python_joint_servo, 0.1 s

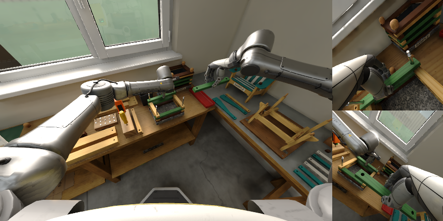R joints 62 74 -51 124 71 -66 39, 623 -238 331, 0 0 -100, 88 48 0, 19, tips 16 32 134, 24 68 135, 7 67 135, -11 65 130. L joints 74 22 -79 71 50 -78 91, 769 23 121, -14 -4 -99, -92 -37 15, 19, tips 16 -32 133, 25 -67 135, 7 -67 135, -11 -65 131. Torso joints 737. Base. Head 0 49. Camera 135 -2 673, 66 0 -75, 0 -100 0
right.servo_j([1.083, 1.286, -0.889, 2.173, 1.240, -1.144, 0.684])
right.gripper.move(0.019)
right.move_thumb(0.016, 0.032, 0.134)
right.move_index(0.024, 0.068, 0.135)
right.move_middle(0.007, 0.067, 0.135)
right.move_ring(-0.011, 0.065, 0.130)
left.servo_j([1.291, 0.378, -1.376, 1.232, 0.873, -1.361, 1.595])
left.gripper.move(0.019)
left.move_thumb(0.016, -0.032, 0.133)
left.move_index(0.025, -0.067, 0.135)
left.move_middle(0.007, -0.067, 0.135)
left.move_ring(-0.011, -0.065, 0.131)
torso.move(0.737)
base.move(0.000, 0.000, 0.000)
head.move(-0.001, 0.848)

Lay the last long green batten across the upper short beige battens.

right.gripper.move(0.004)
right.move_thumb(0.010, 0.060, 0.124)
right.move_index(0.023, 0.052, 0.129)
right.move_middle(0.006, 0.058, 0.131)
right.move_ring(-0.011, 0.061, 0.128)
left.servo_j([1.290, 0.378, -1.376, 1.232, 0.871, -1.358, 1.595])
left.move_thumb(0.016, -0.031, 0.134)
left.move_index(0.025, -0.068, 0.135)
left.move_middle(0.007, -0.068, 0.135)
left.move_ring(-0.011, -0.066, 0.131)
head.move(-0.004, 0.848)
